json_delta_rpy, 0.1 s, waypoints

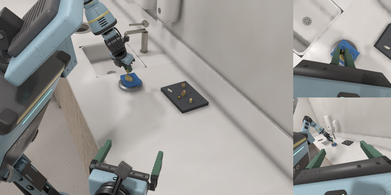R 488 -151 400, 3 100 -7, 100 -3 1, 110. L 248 656 91, 19 45 -87, 92 -40 0, 15. Base. Camera 604 -612 917, -16 78 -61, 97 23 5

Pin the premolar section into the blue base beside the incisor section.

{"right": {"position": {"x": -0.5, "y": -0.1, "z": -0.1}}, "left": {"position": {"x": 0.1, "y": 0.1, "z": -5.1}, "rotation": {"roll": 0.1, "pitch": 0.2, "yaw": 0.2}, "grip": 0.00}, "base": {"forward": -0.5, "left": 0.4, "turn_left": 0.0}}
